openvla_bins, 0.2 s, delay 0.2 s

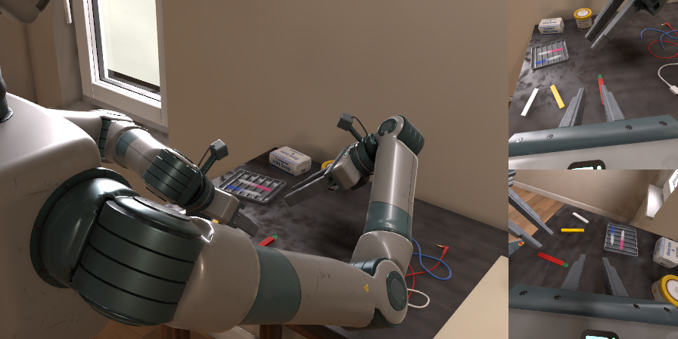R 87 52 1292, -70 42 57, 41 -42 81, 36. L -21 109 1210, 45 39 81, 77 30 -57, 35. Camera 714, 2 -89 -46

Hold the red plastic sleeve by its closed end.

128 128 129 128 128 128 73 127 132 125 129 128 128 70
